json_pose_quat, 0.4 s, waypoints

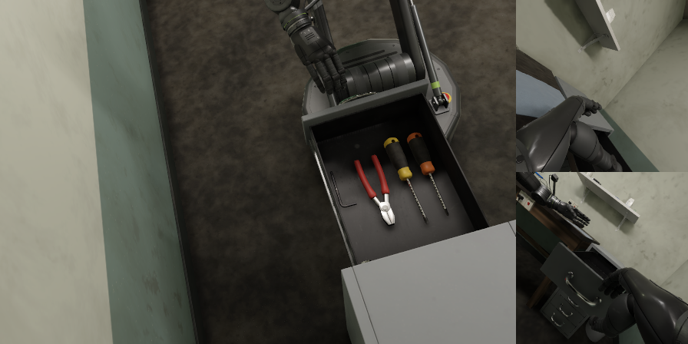R 210 -206 90, 49 13 -86, 84 21 50, 47, tips 15 16 124, 21 78 125, 4 79 125, -13 78 121, -27 80 109. L 519 99 208, -14 -99 -1, -95 14 -27, 96, tips 15 12 123, 21 -106 124, 4 -106 125, -13 -107 122, -28 -104 102. Camera 877 -378 1021, -47 -5 -88, 23 96 -18
{"right": {"position": [0.210, -0.206, 0.090], "rotation": [0.159, 0.593, 0.762, 0.206], "gripper": 0.047, "thumb": [0.015, 0.016, 0.124], "index": [0.021, 0.078, 0.125], "middle": [0.004, 0.079, 0.125], "ring": [-0.013, 0.078, 0.121], "little": [-0.027, 0.080, 0.109]}, "left": {"position": [0.519, 0.099, 0.208], "rotation": [0.464, 0.388, -0.594, 0.531], "gripper": 0.096, "thumb": [0.015, 0.012, 0.123], "index": [0.021, -0.106, 0.124], "middle": [0.004, -0.106, 0.125], "ring": [-0.013, -0.107, 0.122], "little": [-0.028, -0.104, 0.102]}}

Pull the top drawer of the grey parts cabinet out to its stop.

{"right": {"position": [0.202, -0.274, 0.113], "rotation": [0.152, 0.554, 0.789, 0.217], "gripper": 0.096, "thumb": [0.015, -0.012, 0.124], "index": [0.021, 0.106, 0.125], "middle": [0.004, 0.107, 0.126], "ring": [-0.013, 0.104, 0.122], "little": [-0.028, 0.104, 0.102]}, "left": {"position": [0.519, 0.100, 0.207], "rotation": [0.465, 0.389, -0.593, 0.530]}}
